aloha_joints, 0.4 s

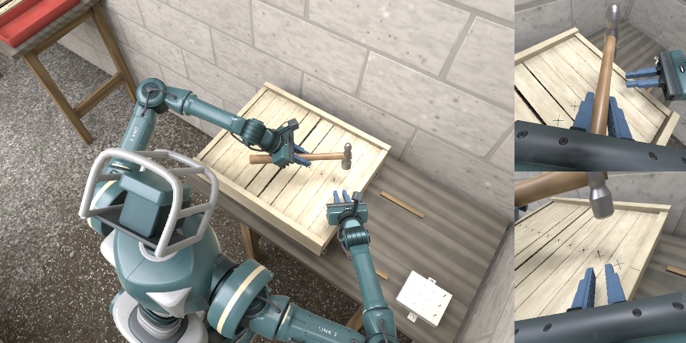R joints 83 79 -95 120 -105 19 8, 502 -228 168, 68 56 -48, 64 -77 1, 16. L joints 110 20 -103 101 -100 39 37, 505 -95 251, 43 -60 -67, -82 -57 -1, 21. Torso joints 258. Base. Camera -81 -406 1287, 38 34 -86, 60 -80 -5
[1.917, 0.347, -1.791, 1.760, -1.745, 0.685, 0.648, 0.19, 1.445, 1.375, -1.662, 2.103, -1.837, 0.332, 0.139, 0.15, 0.258, 0.000, 0.000, 0.000]

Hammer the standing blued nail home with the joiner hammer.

[1.859, 0.315, -1.879, 1.756, -1.670, 0.772, 0.581, 0.00, 1.444, 1.377, -1.661, 2.107, -1.844, 0.331, 0.144, 0.15, 0.259, 0.000, 0.000, 0.000]
